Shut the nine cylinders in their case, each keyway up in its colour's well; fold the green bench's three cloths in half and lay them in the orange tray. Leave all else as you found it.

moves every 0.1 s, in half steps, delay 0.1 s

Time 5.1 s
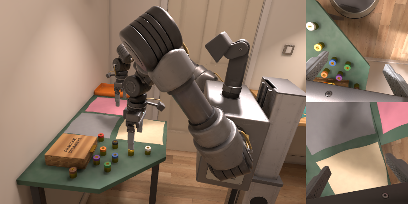C524 R464629530500600500520500598110e522546549 L492617419500600500480500402110e500518361

hold
L495500503500492500500
L490502508500478500500
R500500500 L483504513500466500500
L481506515500460500500
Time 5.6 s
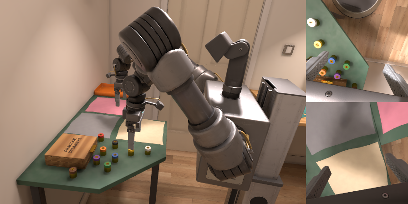C524 R464629530500600500520500598110e522546549 L490617420500600500492500400110e499519362

L479506516500458500500
L479506514500456500500
L479506516500456500500
L479508516500456500500e491506517
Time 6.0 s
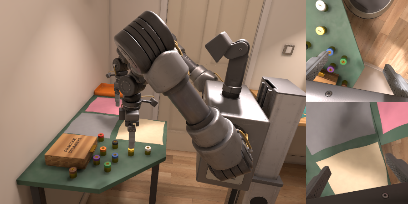C524 R464629530500600500520500598110e522546549 L486618423500600500518500402110e497520365

L481508517502458502500
L481508517501458504500
L481510517501458506500
L479510516503458507500
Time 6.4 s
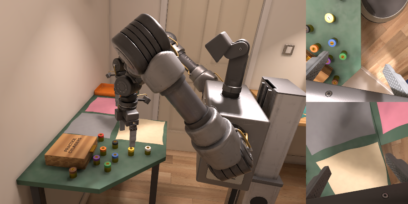C524 R464629530500600500520500598110e522546549 L482620426499600500545501411110e495522368

L479510516504458509500
L479510516504460509500
L481512517504460511500
L481512517506460511500
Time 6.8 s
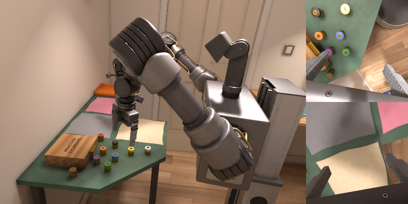C524 R464629530500600500520500598110e522546549 L478622429493600501568506427110e493524371

L479512516508460514500
L479512516508460514495e500502522
L479512516509460516500
L481512517509462516492
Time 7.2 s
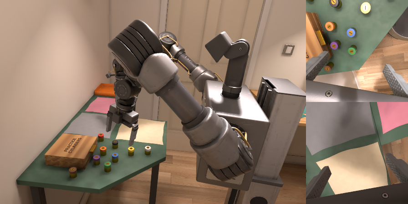C524 R464629530500600500520500598110e522546549 L474625433484599503584515449110e491525375

L481512515511462516500
L481512515511462516497
L479512514513462517500
L481512515513464517496
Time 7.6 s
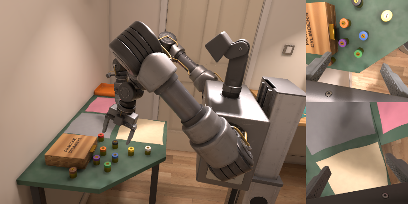C524 R464629530500600500520500598110e522546549 L470627436472596504592528473099e491526380

L481512513515464517500
L481512513517464519496
L481512513517464517500
L483514513517466517496e505506538
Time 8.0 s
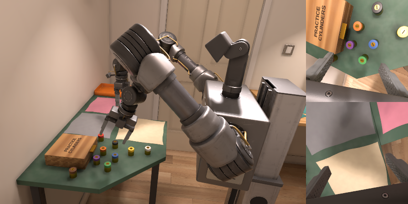C524 R464629530500600500520500598110e522546549 L466629438460591506592540500091e491528385

L481514513519466518500e507508538
L483512513521468518496
L483512513521468518500
L484512511523468517497
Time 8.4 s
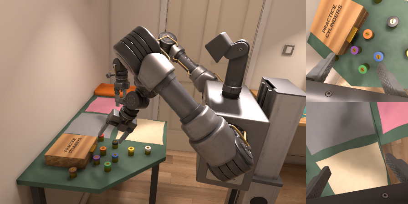C524 R464629531500600500520500598110e522546549 L462632441447584507582549529083e491530394

L484514511523468517500
L484514511525468517496
L484514511525468517500
L484514511528470515497e491532539
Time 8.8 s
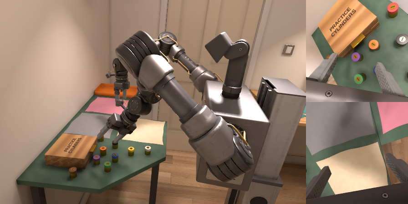C524 R464629530500600500520500598110e522546549 L459635443438578507570551551076e492533400

L486514510528470515500e483538534
L486514510528470513500
L486516510528472513500
L486514510530472514497
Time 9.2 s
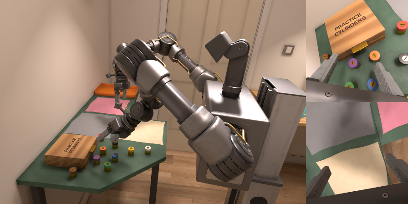C524 R464629530500600500520500598110e522546549 L456638445429570508552545572073e490540407

L486514508530472512500
L487514506533472510500
L487516504533472508500
L489518506533474508500
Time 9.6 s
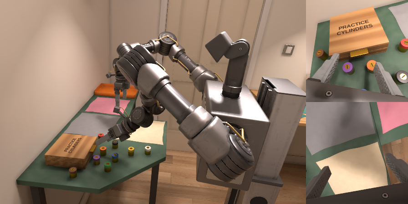C524 R464629530500600500520500598110e522546549 L454640447422563508534532589070e490545414

L489518506531474506500
L491518504534474504500
L491516502532476502500
L492514500528478501500
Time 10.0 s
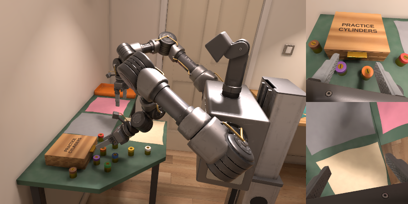C524 R464629531500600500520500598110e522546549 L452644448419558507516511598070e490551419

L494510501518484499500
L498504500510492500500
L500500500
hold
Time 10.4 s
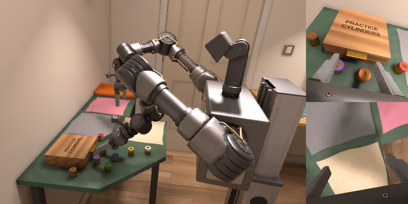C524 R464629531500600500520500598110e522546549 L451646448418557506508500600070e489554420

hold
L494506501
L486514501500500500497
L479520502e490516498
L475524501e489516496
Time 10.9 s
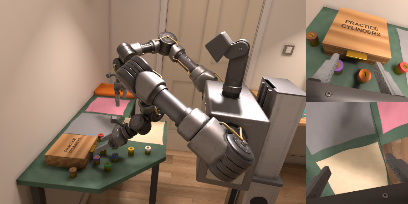C524 R464629530500600500520500598110e522546549 L449647448418557506508500600070e488555420

L475522501
L478520500
L482514501500502500500
L486510501
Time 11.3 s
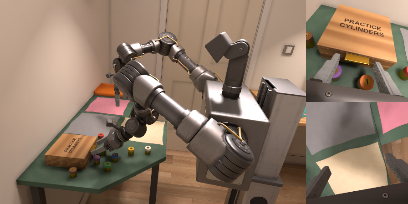C524 R464629530500600500520500598110e522546549 L444652448418557506508500600067e485559419

L492506500
hold
hold
hold
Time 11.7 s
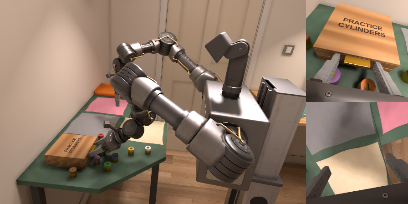C524 R464629530500600500520500598110e522546549 L443653449418557507508500600067e485560418

L500500500500500500497
hold
L500500500500500500497
hold
L500498498500500500497
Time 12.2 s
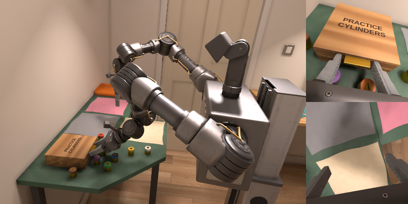C524 R464629530500600500520500598110e522546549 L443653449418557507508500600061e485560418

hold
L500500500500500500497
hold
L500500500500500500497
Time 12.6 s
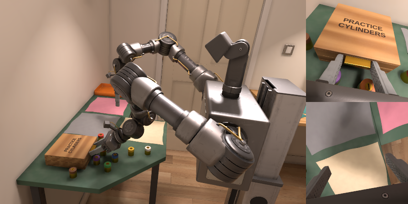C524 R464629530500600500520500598110e522546549 L443653448418557507508500600055e485560418

hold
L500500500500500500497
L500500500
L500500500500500500497
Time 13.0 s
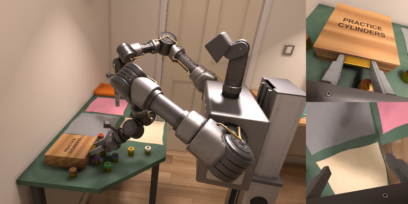C524 R464629530500600500520500598110e522546549 L443653449418557507508500600050e485560418

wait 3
L500496500
L500490500
L498484500
L498480500500500500500
L496474499500500498500
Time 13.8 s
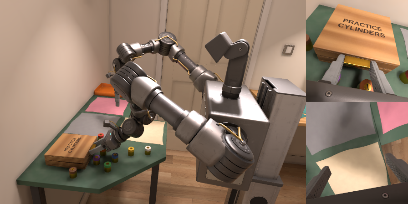C524 R464629530500600500520500598110e522546549 L443651449419558507508500600050e485559417

L494470501
L492464500500500498500
L490462500
L486458501500500498500
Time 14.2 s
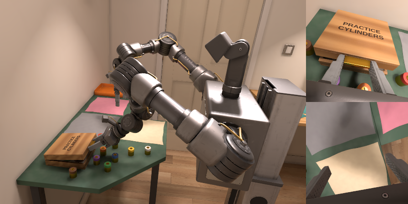C524 R464629530500600500520500598110e522546549 L442646449420559507508500600050e485554414

L482456501500500498500
L477454502500500498500
L475456501500500498500e503468472
L473458501500500498500
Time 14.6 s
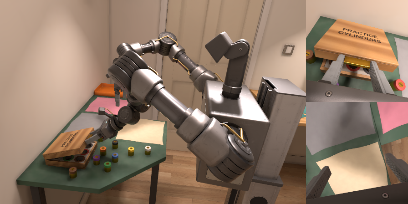C524 R464629530500600500520500598110e522546549 L439638449421561506508500600050e485548408

L471460501500500498500
L473466501500500498500
L477474502
L486484501
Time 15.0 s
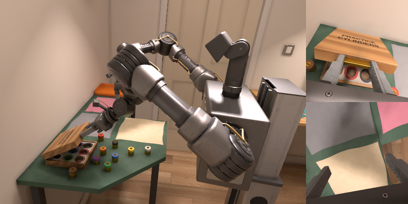C524 R464629530500600500520500598110e522546549 L434630449422562506508500600050e485543403

hold
L496500499500500500500
L498500500
hold
L494496499
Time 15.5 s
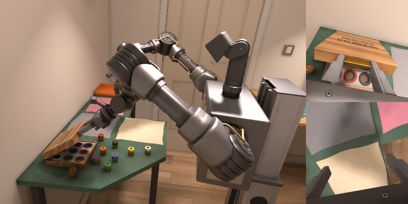C524 R464629530500600500520500598110e522546549 L432628449422562506508500600050e485542401

L486488501
L475478501500500498500
L467472502
L461470503501500496500
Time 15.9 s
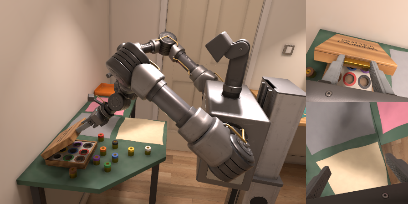C524 R464629530500600500520500598110e522546549 L429625450423563506508500600050e485542400

L457470502
L453470503501500496500
L451472503
L446474504501500496500
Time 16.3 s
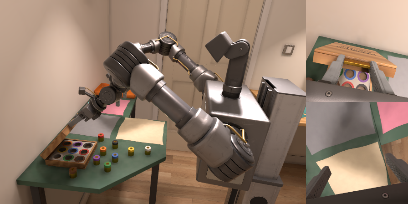C524 R464629530500600500520500598110e522546549 L421619450424565506508500600050e484540396

L446478504e487516491
L446482504500500498500e483522493
L444486504500500498500
L444490504500500498500
